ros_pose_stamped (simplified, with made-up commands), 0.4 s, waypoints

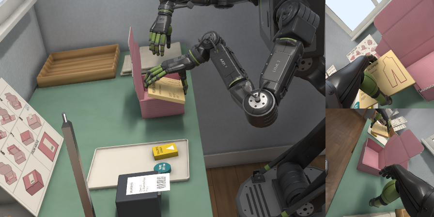R 476 -236 914, 11 3 -99, 34 94 7, 83, tips 15 -2 125, 21 96 126, 4 95 125, -13 96 122, -27 96 106. L 476 170 923, 37 1 -93, -93 0 -37, 96, tips 15 16 120, 21 -116 117, 4 -116 118, -13 -116 116, -28 -113 96. Base. Camera 416 1632 1598, 5 -89 -46, -99 1 -14
right_pose: {position: {x: 0.4762, y: -0.2364, z: 0.9144}, orientation: {x: 0.176, y: 0.983, z: 0.025, w: 0.052}}
right_gripper: {position: 0.0826}
right_thumb: {thumb_x: 0.0152, thumb_y: -0.0024, thumb_z: 0.1246}
right_index: {index_x: 0.0214, index_y: 0.0956, index_z: 0.1257}
right_middle: {middle_x: 0.0037, middle_y: 0.0949, middle_z: 0.1249}
right_ring: {ring_x: -0.0129, ring_y: 0.0961, ring_z: 0.1217}
right_little: {little_x: -0.0275, little_y: 0.0963, little_z: 0.1064}
left_pose: {position: {x: 0.4758, y: 0.1704, z: 0.9232}, orientation: {x: -0.696, y: 0.693, z: -0.131, w: 0.137}}
left_gripper: {position: 0.0960}
left_thumb: {thumb_x: 0.0155, thumb_y: 0.0160, thumb_z: 0.1202}
left_index: {index_x: 0.0209, index_y: -0.1162, index_z: 0.1168}
left_middle: {middle_x: 0.0044, middle_y: -0.1164, middle_z: 0.1179}
left_ring: {ring_x: -0.0125, ring_y: -0.1162, ring_z: 0.1161}
left_little: {little_x: -0.0285, little_y: -0.1125, little_z: 0.0964}
base: {forward: 0.0000, left: 0.0000, turn_left: 0.000}

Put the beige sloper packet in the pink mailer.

right_pose: {position: {x: 0.4760, y: -0.2370, z: 0.9146}, orientation: {x: 0.176, y: 0.983, z: 0.025, w: 0.052}}
right_thumb: {thumb_x: 0.0153, thumb_y: -0.0028, thumb_z: 0.1245}
right_index: {index_x: 0.0214, index_y: 0.0957, index_z: 0.1257}
right_middle: {middle_x: 0.0037, middle_y: 0.0943, middle_z: 0.1249}
right_ring: {ring_x: -0.0129, ring_y: 0.0960, ring_z: 0.1217}
right_little: {little_x: -0.0273, little_y: 0.0962, little_z: 0.1060}
left_pose: {position: {x: 0.4788, y: 0.0752, z: 0.9193}, orientation: {x: -0.695, y: 0.692, z: -0.136, w: 0.144}}
left_thumb: {thumb_x: 0.0125, thumb_y: -0.0180, thumb_z: 0.1242}
left_index: {index_x: 0.0201, index_y: -0.0914, index_z: 0.1237}
left_middle: {middle_x: 0.0060, middle_y: -0.1048, middle_z: 0.1207}
left_ring: {ring_x: -0.0116, ring_y: -0.1046, ring_z: 0.1199}
left_little: {little_x: -0.0285, little_y: -0.1127, little_z: 0.0967}
